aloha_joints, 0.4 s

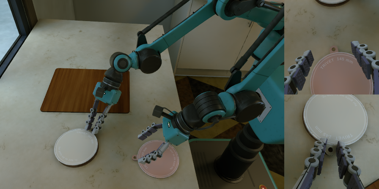R joints -17 74 125 27 59 134, 804 161 30, 37 53 -77, 82 -57 0, 20. L joints 12 42 160 10 53 164, 627 271 70, 61 -1 -79, -1 -100 0, 75. Torso joints 222. Camera 694 650 682, -8 -71 -70, -100 4 8
[0.213, 0.726, 2.792, 0.172, 0.932, 2.862, 0.65, -0.293, 1.284, 2.189, 0.480, 1.036, 2.338, 0.17, 0.222]

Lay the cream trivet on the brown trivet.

[0.208, 0.730, 2.789, 0.160, 0.936, 2.881, 0.65, -0.292, 1.287, 2.192, 0.481, 1.036, 2.336, 0.00, 0.222]
